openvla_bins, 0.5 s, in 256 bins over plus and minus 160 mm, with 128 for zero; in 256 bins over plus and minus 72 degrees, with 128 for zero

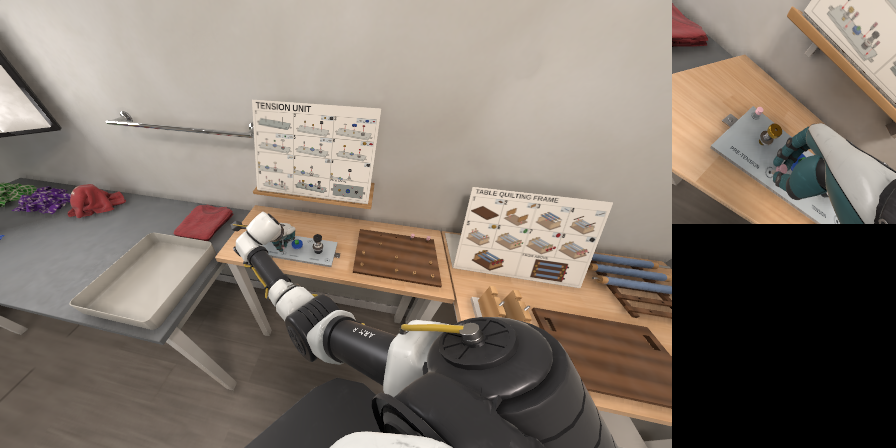R -203 83 836, -2 74 67, 14 -66 73, 6, tips 14 36 124, 24 56 125, 6 58 125, -10 43 56, -22 42 51. Base. Head -37 41. Camera 1483, 1 -74 -67

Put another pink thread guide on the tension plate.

128 129 130 128 128 128 0 128 128 128 128 128 128 128 128 128 128 128 128 128 128 128 128 128 128 128 128
